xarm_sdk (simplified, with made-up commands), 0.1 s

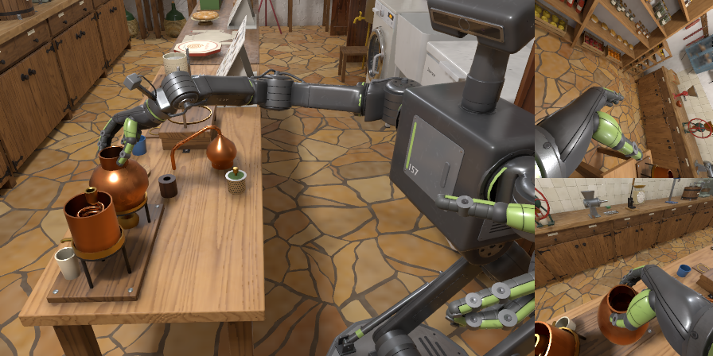R 730 -280 216, 53 30 -79, 50 -86 1, 56, tips 16 10 124, 24 81 126, 6 82 126, -10 43 56, -22 42 51. L 351 369 396, 86 -46 -20, -35 -84 42, 96, tips 15 12 123, 21 -106 124, 4 -106 125, -13 -107 122, -28 -104 102. Base. Camera 621 628 699, -23 -81 -55, -96 27 -1
right.set_servo_cartesian([729.7, -280.2, 216.5, 179.6, -37.6, 30.4])
right.set_gripper_position(500)
right.move_thumb(16.1, 10.1, 124.3)
right.move_index(23.9, 80.8, 125.8)
right.move_middle(6.4, 82.2, 125.9)
right.move_ring(-10.4, 42.6, 55.9)
right.move_little(-22.1, 41.7, 50.7)
left.set_servo_cartesian([350.7, 368.8, 395.5, 115.8, -62.1, 38.8])
left.set_gripper_position(850)
left.move_thumb(15.0, 12.0, 123.1)
left.move_index(21.1, -105.6, 124.2)
left.move_middle(4.0, -106.2, 125.3)
left.move_ring(-12.6, -106.9, 121.5)
left.move_little(-28.2, -104.4, 102.2)
base.move(0.0, 0.0, 0.0)

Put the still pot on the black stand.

right.set_servo_cartesian([728.2, -281.0, 219.4, 179.6, -37.6, 30.4])
right.set_gripper_position(635)
right.move_thumb(16.1, 0.1, 123.3)
right.move_index(22.9, 90.8, 124.8)
right.move_middle(6.4, 92.2, 124.9)
right.move_ring(-10.4, 41.6, 57.9)
right.move_little(-21.5, 41.5, 50.9)
left.set_servo_cartesian([350.8, 368.7, 395.6, 115.8, -62.2, 38.8])
base.move(0.0, -0.1, 0.0)
